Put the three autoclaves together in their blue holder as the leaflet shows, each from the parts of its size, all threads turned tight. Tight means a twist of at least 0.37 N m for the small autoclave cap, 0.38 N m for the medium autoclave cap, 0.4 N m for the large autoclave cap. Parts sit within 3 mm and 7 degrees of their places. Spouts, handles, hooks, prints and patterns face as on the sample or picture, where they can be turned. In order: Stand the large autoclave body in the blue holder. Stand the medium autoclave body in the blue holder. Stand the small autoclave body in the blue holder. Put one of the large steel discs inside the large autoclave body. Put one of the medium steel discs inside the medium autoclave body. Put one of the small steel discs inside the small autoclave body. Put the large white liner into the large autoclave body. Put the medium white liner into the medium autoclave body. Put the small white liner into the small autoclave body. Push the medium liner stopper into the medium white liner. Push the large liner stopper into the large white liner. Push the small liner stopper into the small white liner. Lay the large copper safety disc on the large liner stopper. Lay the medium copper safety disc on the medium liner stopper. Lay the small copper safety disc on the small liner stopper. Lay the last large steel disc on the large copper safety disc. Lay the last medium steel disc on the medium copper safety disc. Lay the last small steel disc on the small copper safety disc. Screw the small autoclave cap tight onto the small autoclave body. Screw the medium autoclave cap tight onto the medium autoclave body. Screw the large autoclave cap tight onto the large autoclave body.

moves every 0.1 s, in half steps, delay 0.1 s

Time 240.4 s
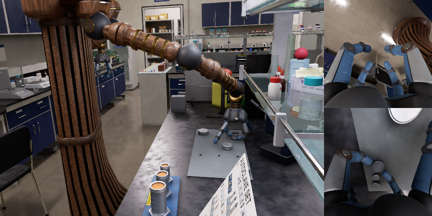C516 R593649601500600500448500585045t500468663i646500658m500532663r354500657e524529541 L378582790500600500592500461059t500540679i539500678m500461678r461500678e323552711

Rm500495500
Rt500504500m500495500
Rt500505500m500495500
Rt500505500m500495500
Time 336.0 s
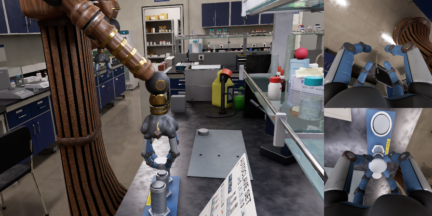C516 R491613470500600500433500575047t500467677i533500677m500533678r466500678e420467463 L377581789500600500592500461059t500540679i539500678m500461678r461500678e323551711

hold
R500498503500498500500
hold
hold
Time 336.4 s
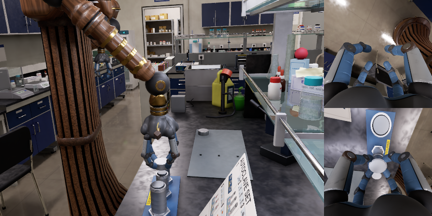C516 R491613470500600500433500574047t500467677i533500677m500533678r466500678e420467463 L378581789500600500592500461059t500540679i539500678m500461678r461500678e323551711

hold
hold
R504496505
hold
hold
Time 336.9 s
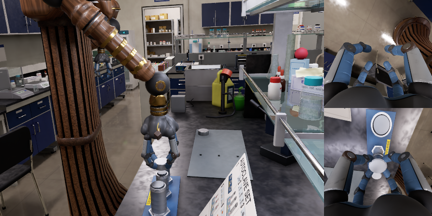C516 R491613470500600500433500574047t500467677i533500677m500533678r466500678e421467463 L378581789500600500592500461059t500540679i539500678m500461678r461500678e323551711

hold
hold
hold
R501496504
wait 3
